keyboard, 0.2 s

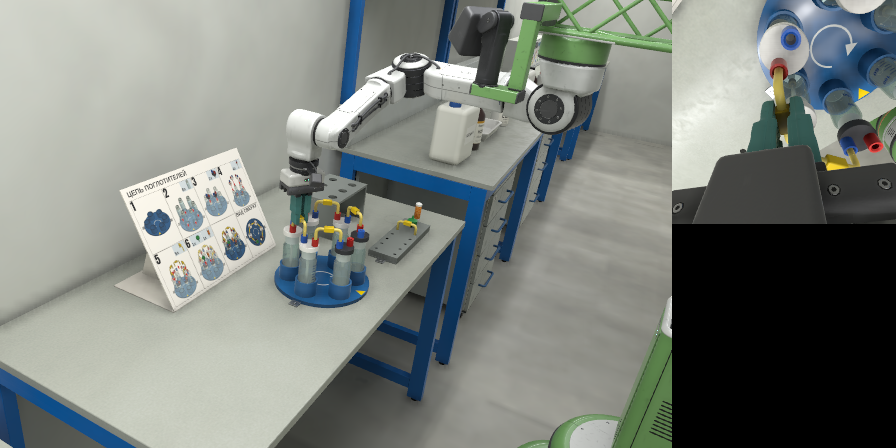R -32 584 1264, 0 100 0, 85 0 53, 12. Base. Camera 1583, 4 42 90, 100 -10 0

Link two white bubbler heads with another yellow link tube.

> f4 x4
